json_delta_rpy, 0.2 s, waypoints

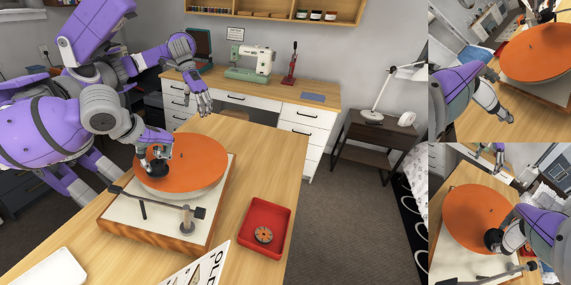R 496 -251 1045, 0 -1 -100, 50 87 -1, 19, tips 15 22 124, 16 67 125, 6 45 63, -10 43 55. L 486 79 1052, 0 0 -100, -82 57 0, 90, tips 15 6 125, 21 -99 126, 4 -100 125, -13 -100 122. Base. Camera 741 -649 1423, -19 80 -56, 97 25 3

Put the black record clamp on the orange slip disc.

{"right": {"position": {"x": 9.1, "y": 55.1, "z": -0.1}, "rotation": {"roll": 0.3, "pitch": -0.5, "yaw": 4.8}, "grip": 0.04, "thumb": {"thumb_x": 1.1, "thumb_y": 14.2, "thumb_z": -3.3}, "index": {"index_x": 1.8, "index_y": -13.4, "index_z": -3.7}, "middle": {"middle_x": 0.0, "middle_y": 0.0, "middle_z": -0.2}, "ring": {"ring_x": 0.0, "ring_y": -0.4, "ring_z": 0.3}}, "left": {"position": {"x": 0.5, "y": 0.0, "z": -0.4}, "thumb": {"thumb_x": 0.1, "thumb_y": -0.1, "thumb_z": 0.0}, "index": {"index_x": -0.1, "index_y": 0.3, "index_z": 0.2}, "middle": {"middle_x": 0.2, "middle_y": 0.8, "middle_z": -0.3}, "ring": {"ring_x": 0.0, "ring_y": 0.4, "ring_z": 0.3}}, "base": {"forward": 0.1, "left": -0.1, "turn_left": 0.0}}
